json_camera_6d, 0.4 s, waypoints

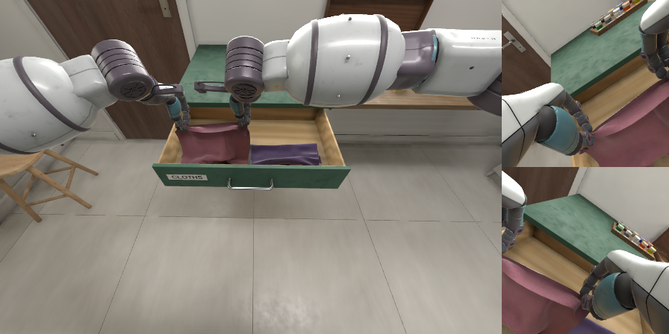R -29 -143 610, 0 63 78, 2 -78 63, 0, tips 23 65 149, 30 82 153, 5 77 153. L -228 -139 614, 1 63 78, -2 78 -63, 0, tips 24 -55 153, 31 -74 153, 4 -63 154. Base. Camera 1223, 0 -62 -79
{"right": {"position": [-0.029, -0.143, 0.610], "rotation": [-1.000, -0.010, 0.015, 0.017, -0.777, 0.629], "gripper": 0.000, "thumb": [0.023, 0.065, 0.149], "index": [0.030, 0.082, 0.153], "middle": [0.005, 0.077, 0.153]}, "left": {"position": [-0.228, -0.139, 0.614], "rotation": [1.000, 0.012, -0.017, -0.020, 0.777, -0.629], "gripper": 0.000, "thumb": [0.024, -0.055, 0.153], "index": [0.031, -0.074, 0.153], "middle": [0.004, -0.063, 0.154]}, "base": [0.000, 0.000, 0.000]}

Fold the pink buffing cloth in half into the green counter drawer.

{"right": {"position": [-0.028, -0.151, 0.652], "rotation": [-1.000, -0.016, 0.010, 0.019, -0.789, 0.614], "gripper": 0.000, "thumb": [0.026, 0.090, 0.135], "index": [0.029, 0.065, 0.148], "middle": [0.006, 0.069, 0.150]}, "left": {"position": [-0.228, -0.147, 0.657], "rotation": [1.000, 0.016, -0.024, -0.027, 0.781, -0.623], "gripper": 0.000, "thumb": [0.027, -0.091, 0.134], "index": [0.029, -0.055, 0.146], "middle": [0.007, -0.051, 0.148]}, "base": [0.000, 0.000, 0.000]}
